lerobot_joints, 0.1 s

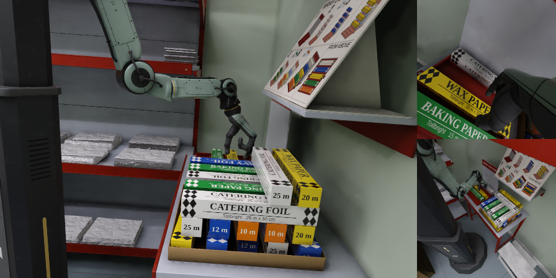R joints 20 13 78 -14 -71 35, 582 -205 873, -13 17 -98, 59 -77 -22, 35, tips 19 19 149, 20 93 150, 8 52 88, -13 48 78. Torso joints 827. Base. Camera -382 -790 1210, 77 59 -25, 62 -78 7
{"j1.pos": 19.9, "j2.pos": 13.3, "j3.pos": 78.0, "j4.pos": -13.7, "j5.pos": -70.9, "j6.pos": 34.7, "grip.pos": 30, "thumb_x.pos": 19.3, "thumb_y.pos": 18.8, "thumb_z.pos": 148.8, "index_x.pos": 19.6, "index_y.pos": 93.0, "index_z.pos": 150.0, "middle_x.pos": 8.1, "middle_y.pos": 52.3, "middle_z.pos": 87.8, "ring_x.pos": -13.3, "ring_y.pos": 48.2, "ring_z.pos": 77.7, "t1.pos": 827.0, "forward.pos": 0.0, "left.pos": 0.0, "turn_left.pos": 0.0}

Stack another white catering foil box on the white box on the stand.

{"j1.pos": 25.2, "j2.pos": 8.4, "j3.pos": 87.7, "j4.pos": -12.6, "j5.pos": -72.2, "j6.pos": 28.6, "grip.pos": 30, "thumb_x.pos": 19.2, "thumb_y.pos": 19.0, "thumb_z.pos": 148.3, "index_x.pos": 19.6, "index_y.pos": 92.6, "index_z.pos": 150.0, "middle_x.pos": 8.1, "middle_y.pos": 52.7, "middle_z.pos": 89.4, "ring_x.pos": -13.3, "ring_y.pos": 48.7, "ring_z.pos": 79.9, "t1.pos": 827.0, "forward.pos": 0.1, "left.pos": 0.0, "turn_left.pos": 0.0}
